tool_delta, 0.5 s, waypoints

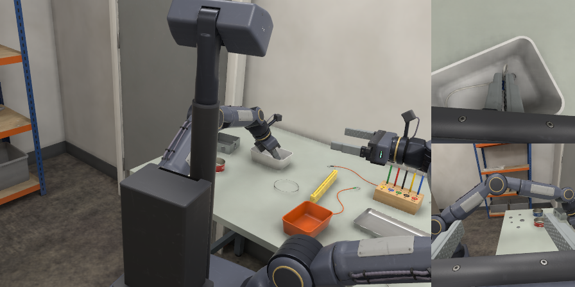R 354 434 996, -84 7 53, 53 3 84, 110. L 281 741 1485, 53 82 22, 39 0 -92, 3. Base. Camera 768, 2 42 91, 100 -5 0

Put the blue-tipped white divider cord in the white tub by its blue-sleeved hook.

R500500500500500500500 L500500500500500500519 B500500500
